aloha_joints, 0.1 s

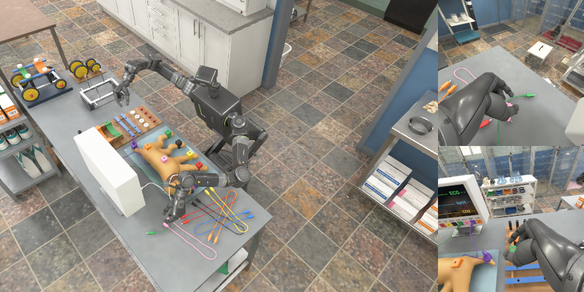R joints 145 80 -100 112 -83 65 -110, 503 -303 253, 23 63 -74, 94 -34 0, 9, tips 14 30 124, 15 64 126, 6 43 74, -10 40 66, -21 39 60. L joints 88 47 -55 81 45 -81 103, 711 355 93, 48 -37 -79, -43 -89 16, 10, tips 15 -29 124, 15 -65 125, 6 -44 74, -10 -40 66, -21 -39 60. Torso joints 151. Base. Camera 1030 993 1446, -47 -45 -76, -73 68 5
[1.529, 0.827, -0.958, 1.410, 0.778, -1.412, 1.805, 0.10, 0.015, -0.029, 0.124, 0.015, -0.065, 0.125, 0.006, -0.044, 0.074, -0.010, -0.040, 0.066, -0.021, -0.039, 0.060, 2.539, 1.399, -1.749, 1.958, -1.442, 1.128, -1.914, 0.10, 0.014, 0.030, 0.124, 0.015, 0.064, 0.126, 0.006, 0.043, 0.074, -0.010, 0.040, 0.066, -0.021, 0.039, 0.060, 0.151, 0.000, 0.000, 0.000]

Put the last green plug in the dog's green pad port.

[1.552, 0.785, -1.030, 1.316, 0.747, -1.309, 1.656, 0.11, 0.015, -0.029, 0.125, 0.015, -0.065, 0.125, 0.006, -0.044, 0.074, -0.010, -0.040, 0.066, -0.021, -0.039, 0.060, 2.537, 1.400, -1.750, 1.959, -1.443, 1.125, -1.914, 0.10, 0.015, 0.030, 0.124, 0.014, 0.064, 0.125, 0.006, 0.044, 0.074, -0.010, 0.040, 0.065, -0.021, 0.039, 0.059, 0.152, 0.000, 0.000, 0.000]
